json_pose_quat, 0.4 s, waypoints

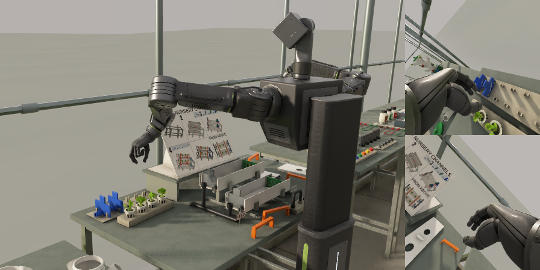R 522 -380 1222, 13 5 -99, 93 34 14, 20, tips 12 23 105, 20 56 105, 5 56 105, -8 34 55, -18 33 49. L 500 410 1030, 0 0 -100, -29 -96 0, 22, tips 12 -22 104, 20 -56 105, 5 -57 105, -8 -34 55, -18 -33 50. Base. Camera -931 1240 1545, 76 -61 -24, -62 -78 2
{"right": {"position": [0.522, -0.380, 1.222], "rotation": [0.038, 0.572, 0.817, 0.059], "gripper": 0.020, "thumb": [0.012, 0.023, 0.105], "index": [0.020, 0.056, 0.105], "middle": [0.005, 0.056, 0.105], "ring": [-0.008, 0.034, 0.055], "little": [-0.018, 0.033, 0.049]}, "left": {"position": [0.500, 0.410, 1.030], "rotation": [0.001, 0.989, -0.146, 0.002], "gripper": 0.022, "thumb": [0.012, -0.022, 0.104], "index": [0.020, -0.056, 0.105], "middle": [0.005, -0.057, 0.105], "ring": [-0.008, -0.034, 0.055], "little": [-0.018, -0.033, 0.050]}, "base": [0.000, 0.000, 0.000]}

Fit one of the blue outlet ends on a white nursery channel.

{"right": {"position": [0.523, -0.380, 1.222], "gripper": 0.019, "thumb": [0.012, 0.024, 0.105], "middle": [0.006, 0.056, 0.105], "ring": [-0.009, 0.034, 0.055], "little": [-0.018, 0.033, 0.050]}, "left": {"position": [0.521, 0.539, 0.984], "rotation": [0.001, 0.998, 0.064, -0.001], "middle": [0.005, -0.056, 0.105], "little": [-0.017, -0.033, 0.051]}}
